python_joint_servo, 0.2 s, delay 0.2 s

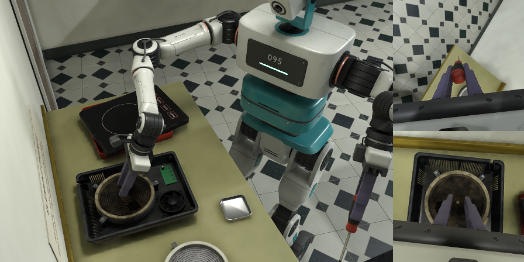R joints 86 26 -95 77 -116 81 89, 626 -205 90, 33 -23 -91, -57 -82 0, 30. L joints 122 88 -97 129 -97 93 146, 409 403 272, 45 14 -88, 85 25 47, 27. Torso joints 364. Base. Camera 1077 461 1035, -57 -47 -68, -64 77 0
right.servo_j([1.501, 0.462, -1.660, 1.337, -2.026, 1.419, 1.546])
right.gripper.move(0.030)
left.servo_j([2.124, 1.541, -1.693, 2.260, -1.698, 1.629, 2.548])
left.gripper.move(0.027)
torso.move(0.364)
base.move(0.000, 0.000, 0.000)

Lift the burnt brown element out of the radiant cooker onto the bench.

right.servo_j([1.457, 0.452, -1.676, 1.317, -2.058, 1.375, 1.560])
right.gripper.move(0.027)
left.servo_j([2.124, 1.542, -1.693, 2.261, -1.699, 1.630, 2.548])
left.gripper.move(0.000)
